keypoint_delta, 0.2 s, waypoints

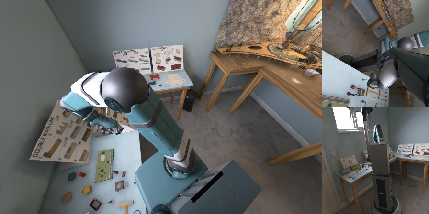R -254 546 251, -1 96 -26, 100 0 -4, 16, tips 17 25 106, 17 68 108, 6 44 74. Base. Camera 858, 0 78 63, 100 0 0

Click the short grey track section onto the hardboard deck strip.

R502500502493499500502500498t500500501i500500500m500500499 B500500557
